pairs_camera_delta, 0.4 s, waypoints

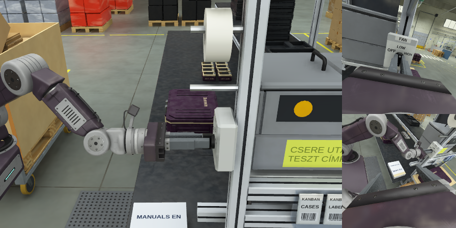R -381 39 563, 49 20 85, 86 -25 -44, 110. L 82 66 783, 100 -1 -5, -4 45 -89, 11. Camera 1773, -2 -89 -45

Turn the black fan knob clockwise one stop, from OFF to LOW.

R: rotation rx=-0.1 ry=+0.0 rz=+0.0 | L: position x=+0 y=+0 z=+0 rotation rx=+0.0 ry=-0.1 rz=+0.0 grip=+24
